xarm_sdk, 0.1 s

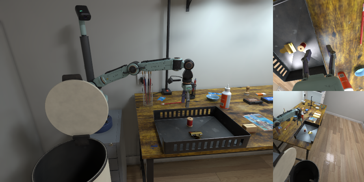R 504 -185 100, -1 0 -100, -1 100 0, 48. Camera 220 -900 458, 4 93 -36, 100 -6 -4
arm.set_servo_cartesian([503.6, -185.2, 99.6, 179.9, -0.3, -179.6])
arm.set_gripper_position(443)

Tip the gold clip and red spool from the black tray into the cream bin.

arm.set_servo_cartesian([505.0, -185.6, 98.5, 180.0, -0.1, -179.5])
